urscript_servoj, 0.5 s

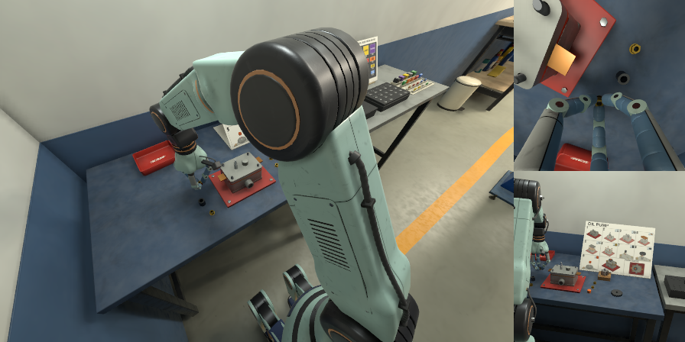R joints -14 18 94 -3 58 -78, 470 121 58, -1 0 -100, -7 100 0, 8, tips 0 -12 146, 10 7 147, -11 6 146. Torso joints 157. Camera 47 168 554, 55 -36 -76, -55 -84 0
servoj([-0.2530, 0.3118, 1.6357, -0.0596, 1.0171, -1.3648])
rq_move(240)
set_thumb([0.000, -0.012, 0.146])
set_index([0.010, 0.007, 0.147])
set_middle([-0.011, 0.006, 0.146])
set_torso([0.157])

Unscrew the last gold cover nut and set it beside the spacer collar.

servoj([-0.2774, 0.3656, 1.6834, -0.0565, 0.9030, -1.0442])
rq_move(255)
set_thumb([-0.001, -0.007, 0.144])
set_index([0.001, 0.003, 0.142])
set_middle([-0.003, 0.002, 0.142])
